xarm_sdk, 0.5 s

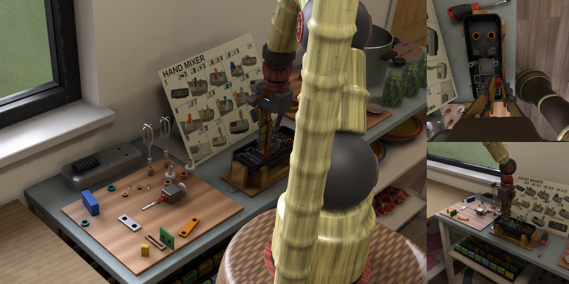R 469 -471 132, 0 1 -100, -100 7 0, 13. Base. Camera -300 695 1038, 53 -64 -55, -75 -66 5
arm.set_servo_cartesian([469.5, -470.9, 131.6, 180.0, 0.3, -93.9])
arm.set_gripper_position(83)
base.move(0.0, 0.0, 0.0)

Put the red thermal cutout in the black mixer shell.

arm.set_servo_cartesian([471.3, -470.7, 122.1, 179.9, 0.4, -94.4])
arm.set_gripper_position(52)
base.move(0.1, -0.1, 0.0)
